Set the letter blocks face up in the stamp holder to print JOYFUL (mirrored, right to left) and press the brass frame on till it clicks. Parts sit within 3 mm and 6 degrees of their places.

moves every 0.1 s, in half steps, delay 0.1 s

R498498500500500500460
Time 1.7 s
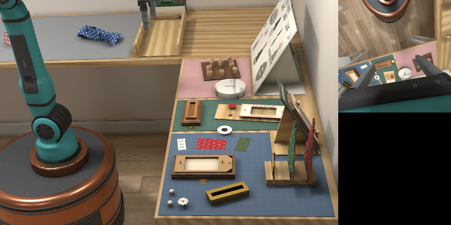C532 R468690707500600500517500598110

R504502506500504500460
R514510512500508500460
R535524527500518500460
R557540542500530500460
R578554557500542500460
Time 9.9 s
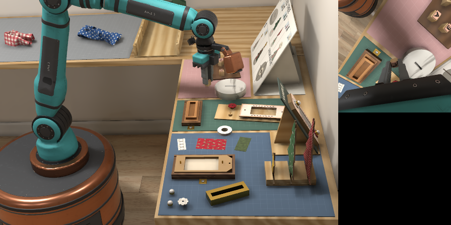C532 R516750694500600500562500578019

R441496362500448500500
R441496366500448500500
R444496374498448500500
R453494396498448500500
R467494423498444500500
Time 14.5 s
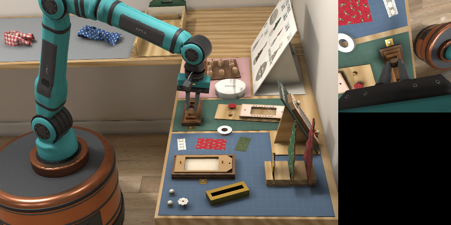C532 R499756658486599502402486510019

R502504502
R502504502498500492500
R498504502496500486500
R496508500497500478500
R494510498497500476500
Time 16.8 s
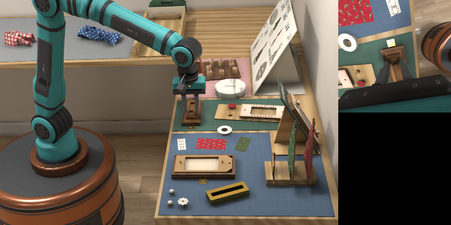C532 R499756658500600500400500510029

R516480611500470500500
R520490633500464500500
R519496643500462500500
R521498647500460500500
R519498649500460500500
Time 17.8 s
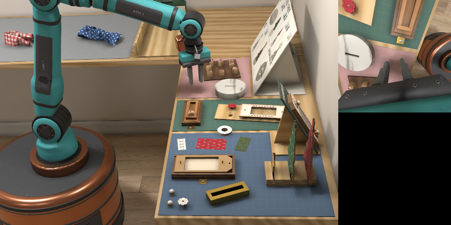C532 R506753705500600499406499465029

R563500634502460500500
R570500632502458500500
R572500630500458500500
R574500631500458498500
R574500631500460498500
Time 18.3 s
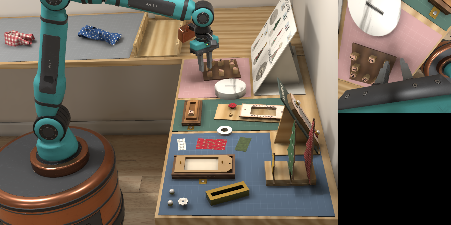C532 R518753731499600499419499441029

R572500627502460498500
R564504612502466500500
R553510594502470500500
R534512563502480500500
R519512537
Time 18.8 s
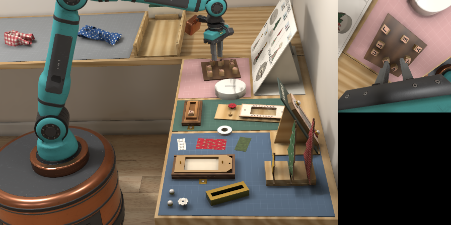C532 R531754754500600499436499423029

R507508516
hold
hold
hold
hold
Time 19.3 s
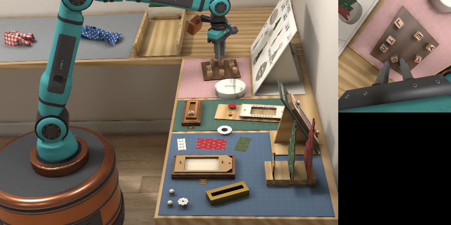C532 R534756759500600500440500420029

hold
hold
hold
hold
R498496496
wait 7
R496502500500502500500
R496508500500506500500
R496520500
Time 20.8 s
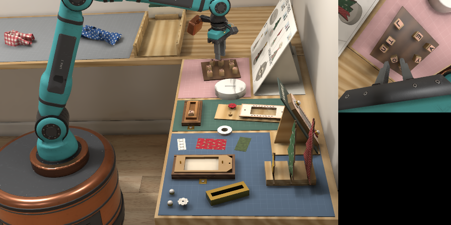C532 R534756758500600500440500420029

R498528500500508498500
R498530498
R498524498
R498514498
R498506498500500500500
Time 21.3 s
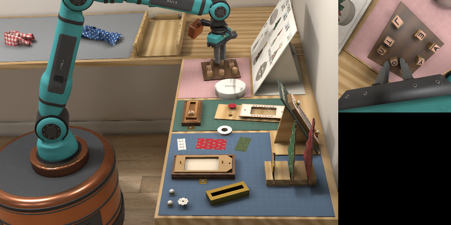C532 R533761758500600500436500423029

hold
hold
R498498500500500500471
hold
hold
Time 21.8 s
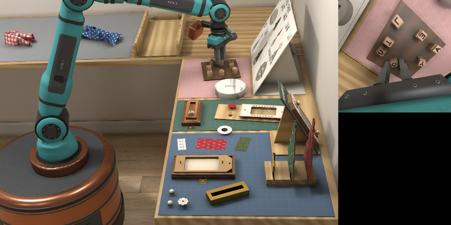C532 R533762758500600500436500423019

hold
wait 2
R498486498
R498476498
R496458494500502500500
R493444484500504500500
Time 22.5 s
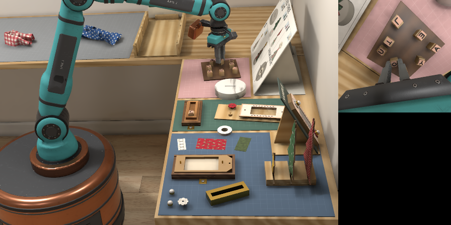C532 R533761758500600500436500423019

R483444459500512500500
R472452429498520502500
R461468397498530504500
R452480372496536504500
R447488358496540504500
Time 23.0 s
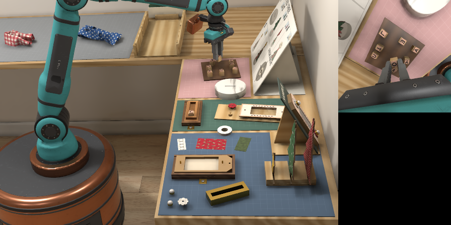C532 R530752748499600499428499430019

R445492352496542504500
R445494350496544506500
R445494350496544506500
R445494350496544508500
R443494350496544506500
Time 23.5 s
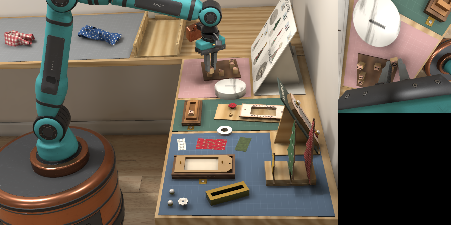C532 R520751720495600498412495453019

R443494352496544506500
R443494352496544506500
R443494352496544506500
R443494352498544508500
R443494352498544508500
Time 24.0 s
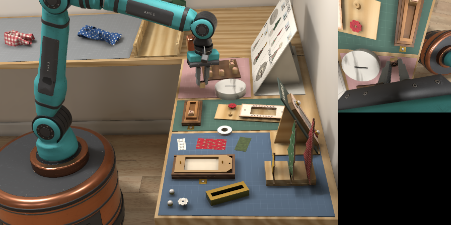C532 R510750692491600498402491480019

R445496354498542508500
R450500368498538506500
R458506389498532504500
R471510423498524504500
R482510455
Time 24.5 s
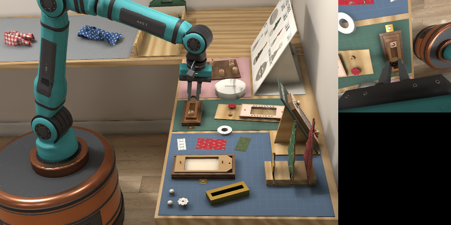C532 R501751666487599501401487506019

R491508480
R496504494500502500500
hold
R498498500
hold
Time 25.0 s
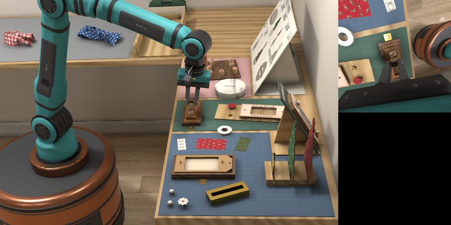C532 R499752662486599501402486510019

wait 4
R500498504
R500498506
hold
hold
hold
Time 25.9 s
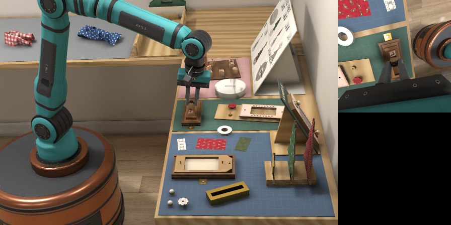C532 R499752662486599501401486510019

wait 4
R498504500
R498510500500502500500
R500518500
R500520502
R500520502
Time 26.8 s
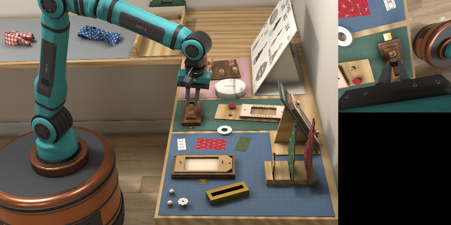C532 R499754662486599502402486511019

R498516502
R500510502
R502506500500500498500
R500504500498500492500
R498506500497500484500
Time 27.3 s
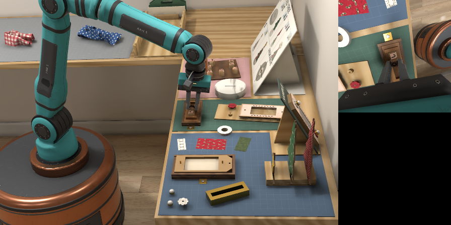C532 R500757662486599502402486511019

R496508500497500478500
R496510500497500476500
R496508500
R496506498498500488500
hold
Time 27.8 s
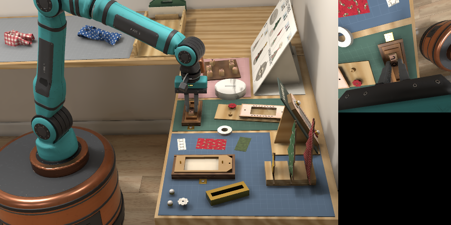C532 R499759662498600500401498511019

hold
hold
hold
R498498502500500500510
hold
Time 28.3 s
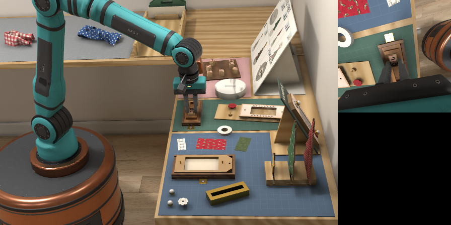C532 R499760662500600500401500511019

hold
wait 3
R500490502
R500480502
R502466510500504500500
R503456522500508500500
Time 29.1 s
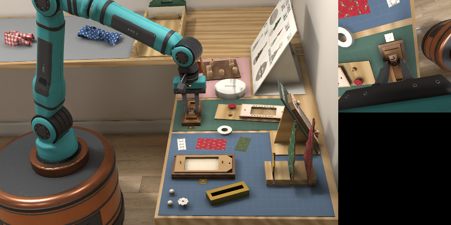C532 R499759662500600500401500511029

R510460552500518500500
R519468583500526500500
R526482611500536500500
R532490631500544500500
R533496641500548500500
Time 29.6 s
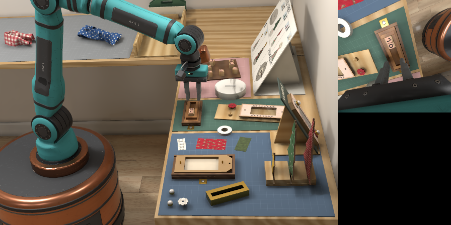C532 R502753674500600500403500525029

R533498647500550500500
R533498647500548500500
R533500649500548500500
R535500649500548498500
R535500649502550498500
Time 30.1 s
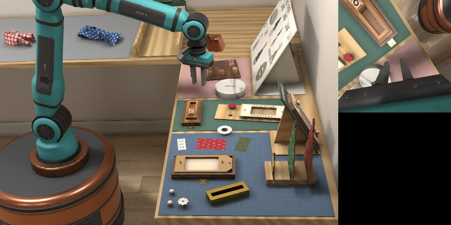C532 R509753701499600499416500555029

R535500647502550498500
R535500647502550500500
R535500647502550500500
R533500643502548500500
R530504629500544498500
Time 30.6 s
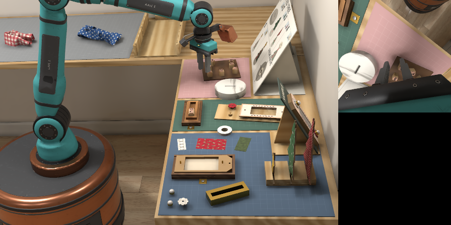C532 R516753729499600499439500579029

R524510607500536498500
R515514575500524498500
R509512544502514500500
R503508520
hold
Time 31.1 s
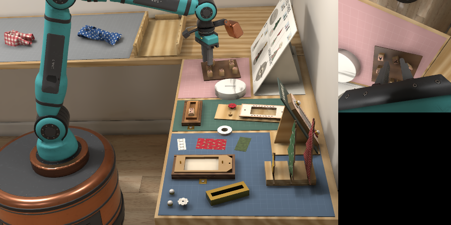C532 R520755746500600499455500590029

hold
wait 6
R498498498
R498498496
hold
hold
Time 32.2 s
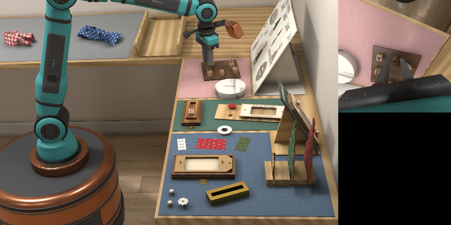C532 R520756747499600500456500590029

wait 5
R498502500
R498510500500502498500
R498520500
R498528500
R498528500
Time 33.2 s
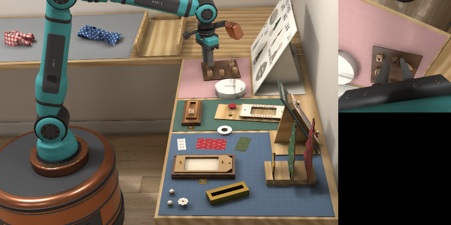C532 R520757747500600500456500590029

R498524500
R498514500
hold
hold
hold
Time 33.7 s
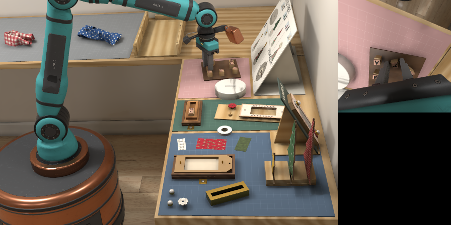C532 R520762747500600500457500590029

R498498498500500500471
hold
hold
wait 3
R498488500
R498476500
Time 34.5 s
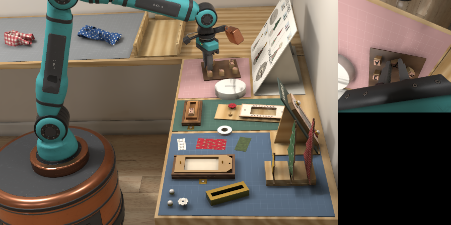C532 R520762747500600500457500590019

R498458500500502500500
R498446500500504500500
R498446500500514500500
R498454500500526500500
R498470498500554500500
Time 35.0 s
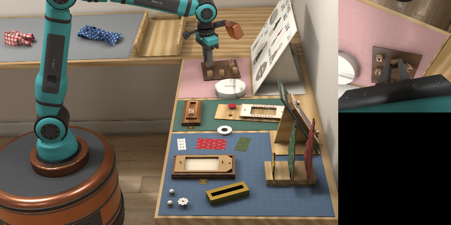C532 R520755747500600500459500591019

R498482498500580500500
R498492498500602500500
R498496500500612500500
R498498500498614500500
R496498498498612500500
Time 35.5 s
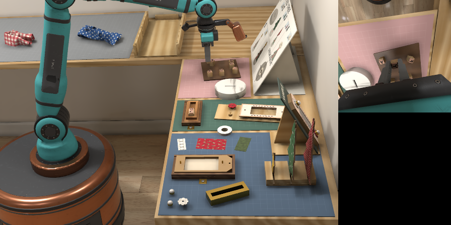C532 R520752747500600500508500600019

R495498484500598498500
R489496466500580498500
R480496431502566498500
R471494401504558496500
R464492375504554496500
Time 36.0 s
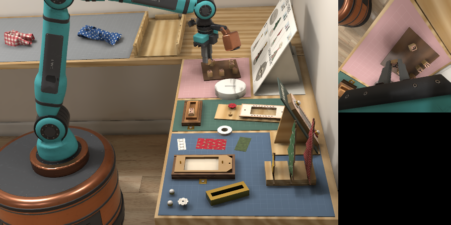C532 R519752743500600500565500576019

R459492359504554494500
R459494351502552494500
R459494349502552494500
R457494346502552494500
R457494346500552494500
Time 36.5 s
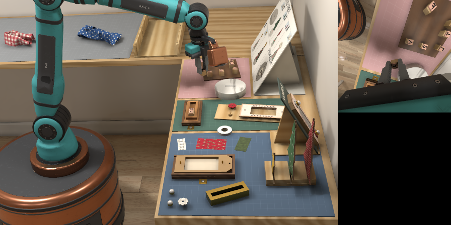C532 R512751717504600503587495549019

R457492346500554492500
R457492346500554492500
R457494346500554492500
R459496349498552492500
R463500363498546494500
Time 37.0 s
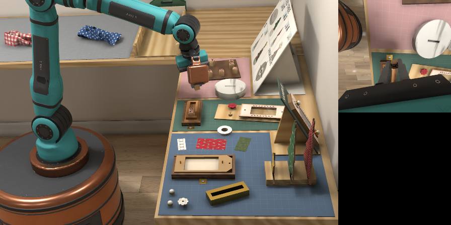C532 R505750688510599502598490515019

R468504383498540496500
R477508419498528498500
R488512452498516498500
R493508478
hold
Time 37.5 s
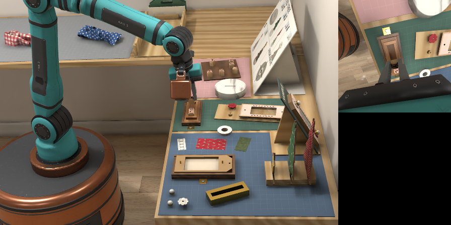C532 R500752667513599499599487490019

hold
hold
R500498502500502500500
hold
hold
hold
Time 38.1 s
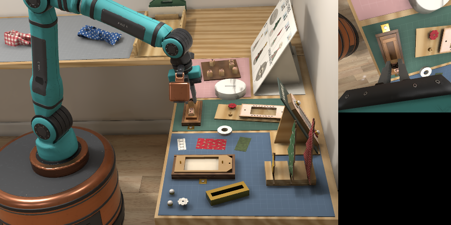C532 R499752666513599499598486489019

hold
hold
hold
hold
R498496504
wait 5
R500506500
R500512500
R500520500
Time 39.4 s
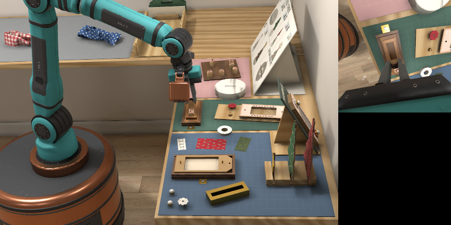C532 R499752666513599499598486489019

R500522502
R498520502
R498516502
R496510502
R496504502
